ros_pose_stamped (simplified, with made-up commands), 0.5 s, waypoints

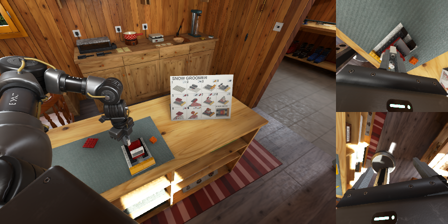R 460 -306 381, 0 0 -100, 0 -100 0, 110. L 392 415 130, 0 0 -100, 100 4 0, 14. Base. Head 28 42. Camera 124 39 691, 66 35 -67, 47 -88 0
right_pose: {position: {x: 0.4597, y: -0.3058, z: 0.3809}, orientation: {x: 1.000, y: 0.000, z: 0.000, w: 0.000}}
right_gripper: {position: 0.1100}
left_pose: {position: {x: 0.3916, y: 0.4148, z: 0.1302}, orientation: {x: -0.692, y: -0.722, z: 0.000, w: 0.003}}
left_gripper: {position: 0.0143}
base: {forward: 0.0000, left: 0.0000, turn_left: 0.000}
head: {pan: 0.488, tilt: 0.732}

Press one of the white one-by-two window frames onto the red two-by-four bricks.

right_pose: {position: {x: 0.4596, y: -0.3054, z: 0.3808}, orientation: {x: 1.000, y: 0.000, z: 0.000, w: 0.000}}
left_pose: {position: {x: 0.4230, y: 0.3669, z: 0.1267}, orientation: {x: -0.870, y: -0.493, z: -0.001, w: 0.001}}
left_gripper: {position: 0.0073}
head: {pan: 0.486, tilt: 0.732}
